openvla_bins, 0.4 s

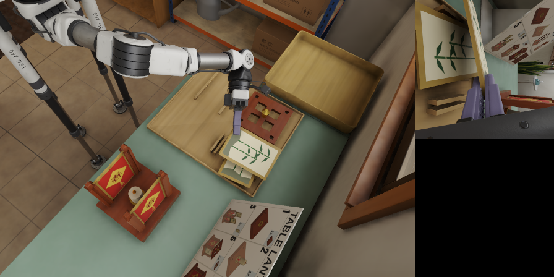R 90 -24 875, -7 100 -3, 2 -3 -100, 4. Base. Camera 875, 4 -45 -89

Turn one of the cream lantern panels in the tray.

117 133 101 166 112 98 0 128 128 128
